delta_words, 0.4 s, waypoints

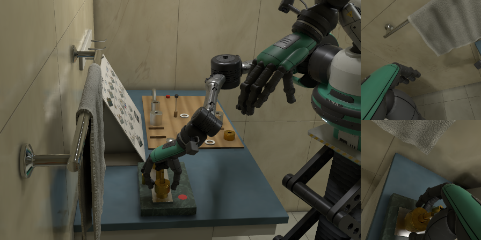R -19 598 943, 0 100 2, -98 -1 19, 45, tips 13 16 124, 24 75 125, 5 76 125, -10 42 56, -22 42 51. L 182 267 734, 0 100 0, 89 0 45, 96, tips 15 12 123, 21 -106 124, 4 -106 125, -13 -107 122, -28 -104 102. Base. Camera 669, 2 39 92, 100 -5 0

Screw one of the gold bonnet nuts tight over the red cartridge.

R right 1 down 1 ccw 45 tipright 1 close 1t502501500i500501500m501500500r500498507l501497507 L right 0 B500500500
